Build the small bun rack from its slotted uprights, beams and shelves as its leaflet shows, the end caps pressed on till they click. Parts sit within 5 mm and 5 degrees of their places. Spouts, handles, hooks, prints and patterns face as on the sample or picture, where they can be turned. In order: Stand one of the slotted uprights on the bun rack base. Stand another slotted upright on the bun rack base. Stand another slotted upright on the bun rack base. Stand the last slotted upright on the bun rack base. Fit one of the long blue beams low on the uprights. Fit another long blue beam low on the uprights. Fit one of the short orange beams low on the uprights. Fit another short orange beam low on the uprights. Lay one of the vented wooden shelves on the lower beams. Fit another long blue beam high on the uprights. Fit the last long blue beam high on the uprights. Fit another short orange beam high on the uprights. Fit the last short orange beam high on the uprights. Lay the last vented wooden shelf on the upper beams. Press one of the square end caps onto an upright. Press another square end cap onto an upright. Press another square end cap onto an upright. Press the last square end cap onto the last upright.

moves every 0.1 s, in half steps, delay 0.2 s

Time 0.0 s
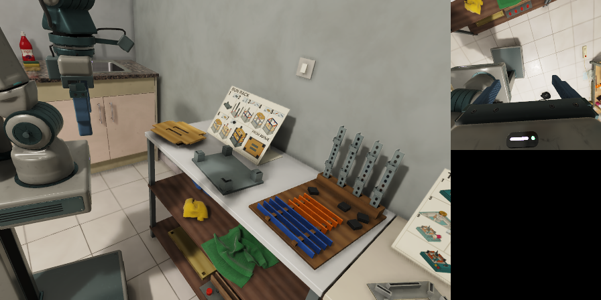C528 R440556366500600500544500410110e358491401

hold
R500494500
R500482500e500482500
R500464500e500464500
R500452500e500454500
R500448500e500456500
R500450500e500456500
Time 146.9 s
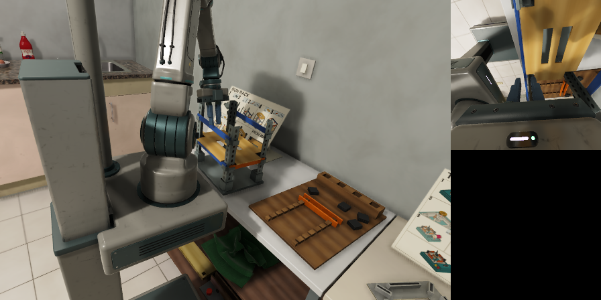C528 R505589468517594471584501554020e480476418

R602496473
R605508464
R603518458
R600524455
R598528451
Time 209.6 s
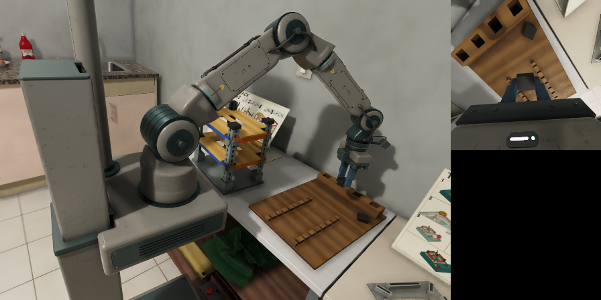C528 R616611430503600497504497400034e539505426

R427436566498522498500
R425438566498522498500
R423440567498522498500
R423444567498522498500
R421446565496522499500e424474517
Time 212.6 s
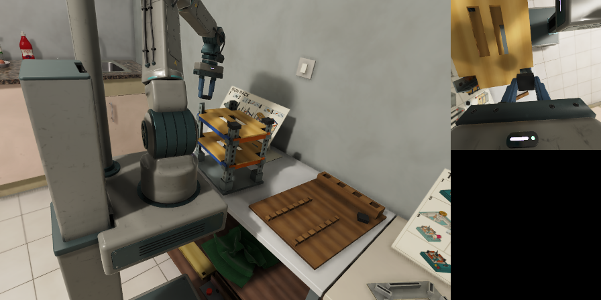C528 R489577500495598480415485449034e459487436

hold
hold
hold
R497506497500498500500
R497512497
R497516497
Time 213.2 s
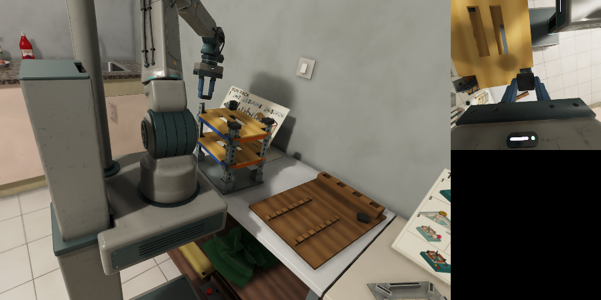C528 R489577500495598480416485448034e459487435

R500516498
R500512500
R500508500
R499504494
R498502490
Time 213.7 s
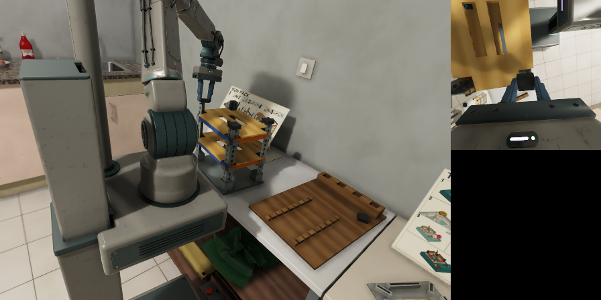C528 R489580499496598480416485448034e459488436

R498502492504500501500
R499504496508500500500
R500506498516500496500
R500506498523500495500
R500506498525500494500
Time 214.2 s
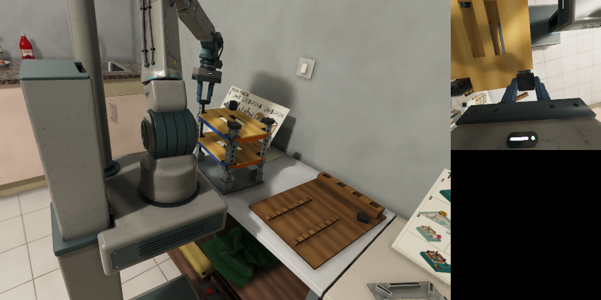C528 R489581498496599484416488447034e459485433

R500506500519500496500
R500506502512500497500
hold
hold
hold
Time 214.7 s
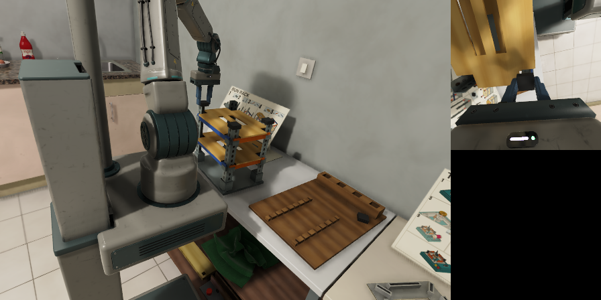C528 R489583498499600501416500446034e460481426

R500508500
R500518500
R500522500
R500530500
hold
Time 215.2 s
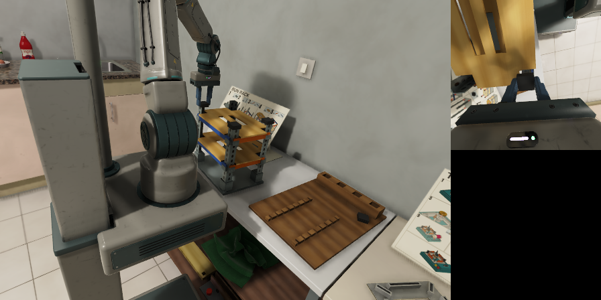C528 R489583498499600501416499446034e460482427

hold
R500520498
R500508498
R500502498
R500496498
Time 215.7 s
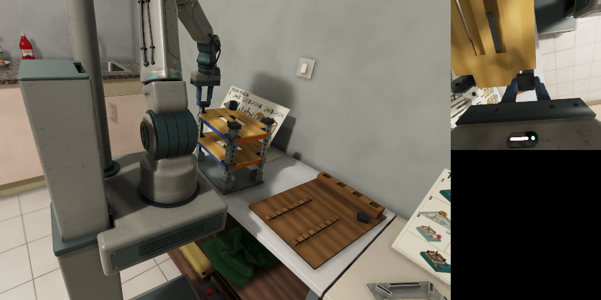C528 R489583498499600501416500446034e460482426

R500494498
R500494500
hold
hold
R500500498
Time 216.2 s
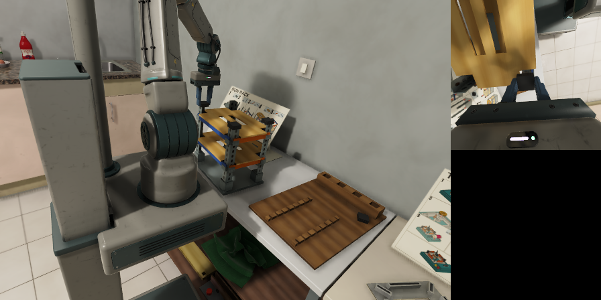C528 R489583498499600501416500446034e460482426

R500504498500500498515
hold
hold
hold
hold
hold
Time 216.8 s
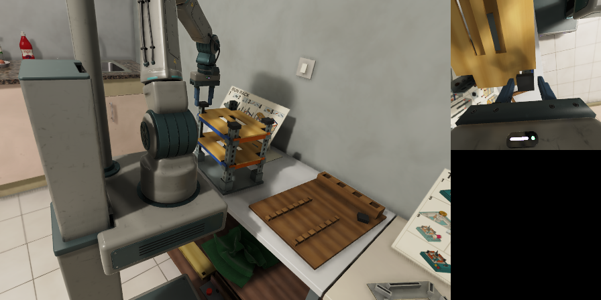C528 R489584498500600500416500446049e460482426

R500480500
R504458501500502500500
R521444503500506502500
R543448507500508502500
R574464510500512500500
R598480508500514500500
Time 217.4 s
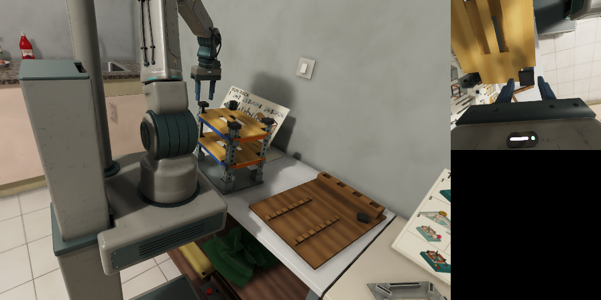C528 R491575499499600501414500449049e462480423

R613498501500516500500e526518541
R617510492500516500500
R614520486500516498500
R612524480500516498500
R611528475500516500500
